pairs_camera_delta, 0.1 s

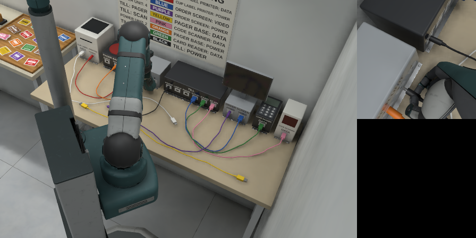R -171 -171 1710, -50 -10 86, 59 69 42, 0, tips 19 36 106, 19 56 108, 6 45 63. Base. Camera 2039, 6 -67 -74

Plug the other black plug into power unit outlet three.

position x=-7 y=+8 z=-8 rotation rx=+0.0 ry=-0.3 rz=-0.5 grip=+1 thumb thumb_x=+1 thumb_y=+9 thumb_z=-5 index index_x=+3 index_y=-12 index_z=-8 middle middle_x=+0 middle_y=+0 middle_z=-1
